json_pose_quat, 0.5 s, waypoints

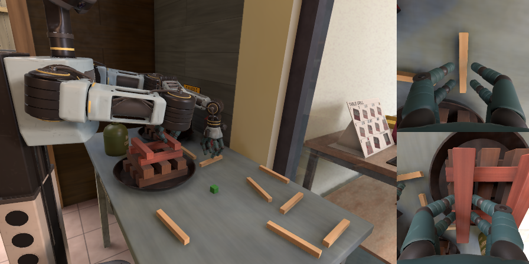R 379 76 996, 0 0 -100, -96 -28 0, 21, tips 19 -18 130, 19 19 131, -19 19 131, -19 -19 130. L 592 99 897, 0 -1 -100, 44 -90 0, 27, tips 19 22 131, 19 -22 131, -19 -21 131, -19 22 131. Base. Camera 219 -776 1321, 31 90 -32, 95 -31 5
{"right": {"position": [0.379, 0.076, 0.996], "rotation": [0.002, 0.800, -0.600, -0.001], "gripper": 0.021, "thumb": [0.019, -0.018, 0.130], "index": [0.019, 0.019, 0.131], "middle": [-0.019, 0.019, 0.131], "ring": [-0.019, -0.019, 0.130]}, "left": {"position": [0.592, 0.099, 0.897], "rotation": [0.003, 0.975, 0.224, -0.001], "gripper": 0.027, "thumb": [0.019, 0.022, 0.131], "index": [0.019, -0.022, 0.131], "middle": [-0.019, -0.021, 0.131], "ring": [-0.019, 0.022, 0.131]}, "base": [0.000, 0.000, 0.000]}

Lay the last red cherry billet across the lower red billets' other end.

{"right": {"position": [0.379, 0.076, 0.982], "rotation": [0.001, 0.801, -0.599, -0.002], "gripper": 0.007, "thumb": [0.019, 0.004, 0.120], "index": [0.019, -0.015, 0.112], "middle": [-0.019, -0.016, 0.111], "ring": [-0.019, 0.015, 0.113]}, "left": {"position": [0.592, 0.097, 0.865], "rotation": [0.003, 0.974, 0.225, -0.001], "index": [0.019, -0.022, 0.132], "middle": [-0.019, -0.022, 0.131]}}
